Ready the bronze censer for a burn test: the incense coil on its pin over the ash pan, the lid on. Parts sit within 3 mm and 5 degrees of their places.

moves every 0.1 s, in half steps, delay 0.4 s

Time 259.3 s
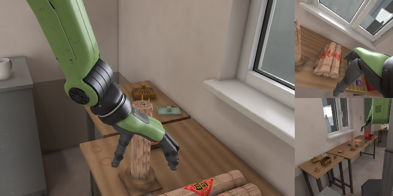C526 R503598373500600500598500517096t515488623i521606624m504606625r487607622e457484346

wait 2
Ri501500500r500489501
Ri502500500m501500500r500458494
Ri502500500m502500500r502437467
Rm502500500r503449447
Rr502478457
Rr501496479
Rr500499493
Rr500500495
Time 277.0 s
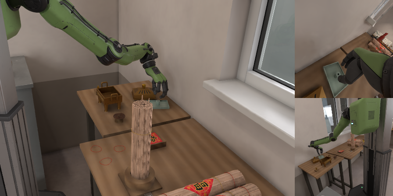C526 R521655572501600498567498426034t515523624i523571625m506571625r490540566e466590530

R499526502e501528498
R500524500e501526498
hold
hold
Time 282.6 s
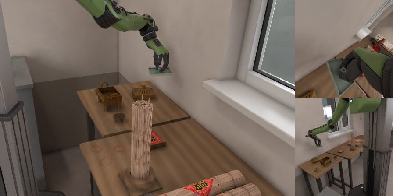C526 R521620572500600500571500429013t515532624i524559625m506559626r490543556e465552529

R486498503498482499500
R475498503498474499500
R467498501497468501500
R459500500497464501500
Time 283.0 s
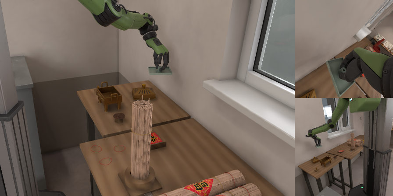C526 R521620572500600500571500430013t515532624i524559625m506559626r490543556e465550529

R457500499497462501500
R455500498499462502500
R456498497499464502500m500494497r500501500
R454500496499464502500
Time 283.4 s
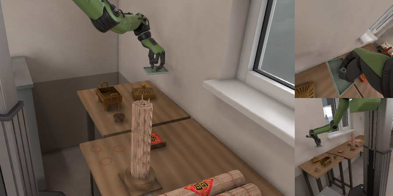C526 R515619572500600498584499446013t515532624i524559625m506559626r490543556e464554521

R454500496499464502500
R454500496501462503500
R454500496501462503500
R454500496501464503500
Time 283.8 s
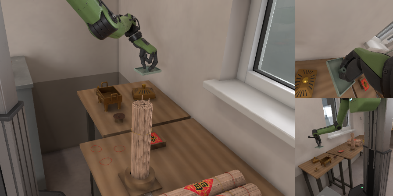C526 R506619572500600497596499472013t515532624i524559625m506559625r490543556e464557510

R453500498499464502500
R453502498499464502500
R453502498501464503500
R453502498501464503500
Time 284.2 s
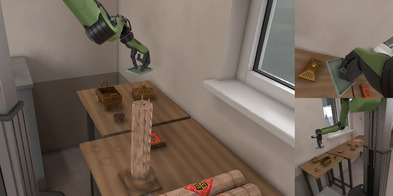C526 R496619570499600498600501500013t515531624i524559625m506559625r490544556e463559499

R453504498501462503500
R453508498501462503500
R453510498501464503500
R453514498501464503500
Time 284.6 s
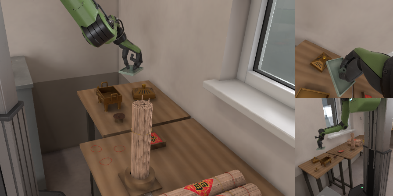C526 R486619570498600497596502527013t515531624i524559625m506559625r490544556e462559491

R452518495502464501500
R452524495504464502500
R452534495504464502500
R455546494502462501500
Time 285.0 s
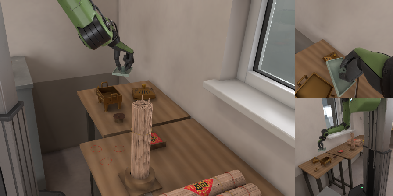C526 R476621569498600497585503553013t515531624i524559625m506559625r490544556e461559484

R459556494503464499500
R470562494503466497500
R480562496504470495500
R490550498502478494500
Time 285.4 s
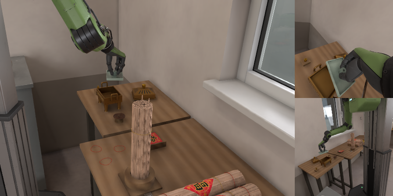C526 R467627568497600499567503574013t515531624i524559625m506559625r490544556e456560479

R494536498502486496500
R498516499501494498500
R500504500
hold
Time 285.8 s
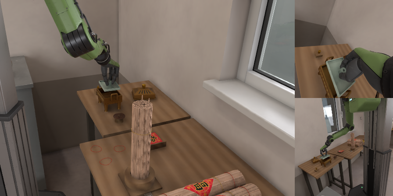C526 R461640567500600500547500588013t515531624i524559625m506559625r490544556e449564477

hold
hold
R499504502
R499508502
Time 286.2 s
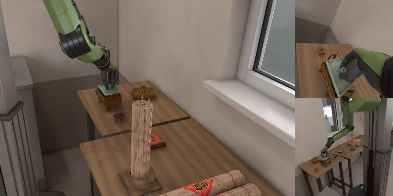C526 R461644567502600501543499590013t515531624i524559625m506559625r490544556e447565478

R499510502
R500510500
R498510499
R498510499500500500500
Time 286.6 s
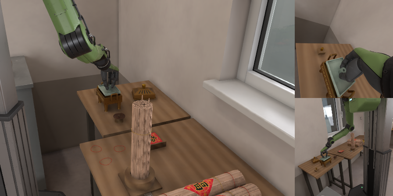C526 R461645568502600501543499590013t515531624i524559625m506559625r490544556e446565478

R500510500
R500510500
R499510502
R500510500500500500500
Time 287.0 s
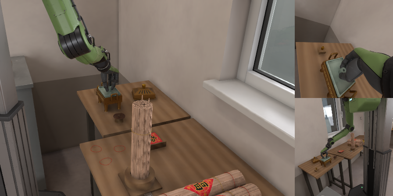C526 R461647568501600500543499590013t515531624i524559625m506559625r490544556e445566479

R500510500
R498510499
R500510500
R500510500500500500500
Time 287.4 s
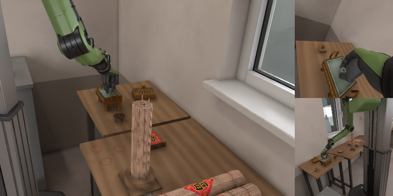C526 R461649568501600500543499590013t515531624i524559625m506559625r490544556e444567480

R500510500
R500510500
R500508500
hold
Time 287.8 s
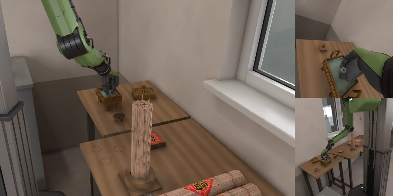C526 R461652568501600500543499590013t515531624i524559625m506559625r490544556e444567481

hold
Ri499498500m500496498
Rt500503499i500499500m500498499
Rt500499500i500501500m500501500
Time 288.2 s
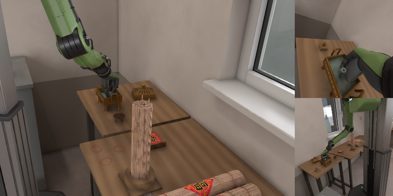C526 R461654568501600500543500590013t515531624i524559625m506559625r490544556e443568482

Rt500498500i500502500m500502500
Rt500498500i500503500m500502500
Rt500498500
R500498500t500499500m500502500
R498486499501498498500i500501500m500503500r500498504
R498470499501496498500t500497500i500505500m500506500r500499505
R500462500502496496500r500499505
R499460502500496496500r500499505
R494452508502494496500r500499505
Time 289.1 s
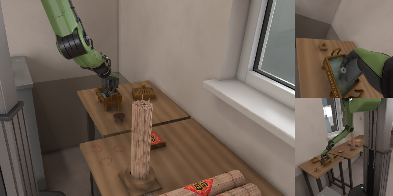C526 R461653568501600500543500590019t515528624i524563625m506562625r490543556e443568482

R485448520502492494500r500499504
R469464548503496499500r500499502
R454482578505498504500
R446494592504498506500
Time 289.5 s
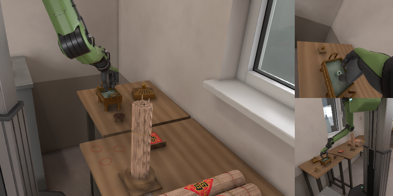C526 R461645568504600501540498592027t515526624i524567625m506568625r490541563e446566479

R445500594504496506500
R447512590505494504500
R453528580503492503500
R469552554497494503500
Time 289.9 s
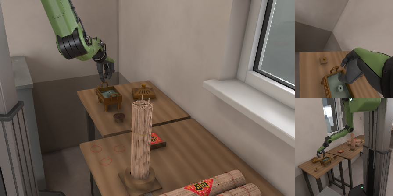C526 R454638580503600504537495593027t515526624i524568625m506568625r490540566e443568483

R485568526491496501500
R494562508492496499500
R499542502
R501520498498498499500
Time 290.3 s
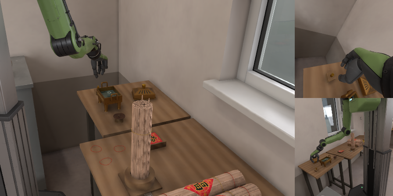C526 R443643599500600506532495594027t515526624i524568625m506568625r490540566e432573501

hold
hold
hold
R501512498
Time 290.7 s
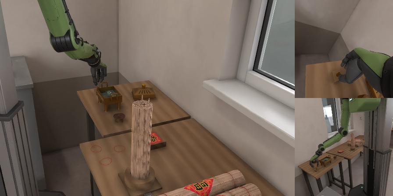C526 R442654601500600501530500595027t515526624i524568625m506568625r490540566e428573511

R500522496t500504500i500496500m500496500
R500528496t500503500i500499500m500498500
R501526498t500508499i499497500m500497499r500500498
R500522500t500501500i500499500m500499500r500500501
R500514500t500503499i500497499m500498499r500500499
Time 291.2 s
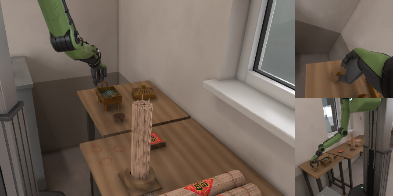C526 R442655600500600500530500595027t515526624i524568625m506568625r490540566e428573512

R500506500500500500500t500499500i500499500m500499500r500500501
Rt500502500i500499500
Rt500506499i500497500m500498500r500501498
Rt500501501i500498501m500498501r500500501
